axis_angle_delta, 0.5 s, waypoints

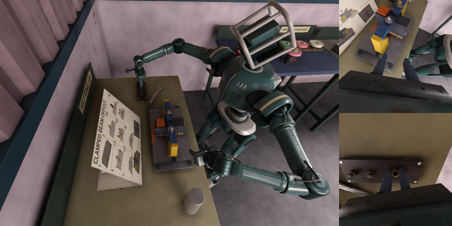R 482 -523 29, 0 0 -100, 0 -100 0, 19. L 408 206 185, -1 -72 -69, -100 1 0, 44. Base. Camera 712 516 896, -29 -60 -75, -92 38 5

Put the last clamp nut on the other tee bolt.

right position: -0.3 5.6 4.7; rotation: 0.00 -0.09 1.00 1.7; gripper: 0.0
left position: 0.0 0.0 0.0
base: 0.0 0.0 0.0
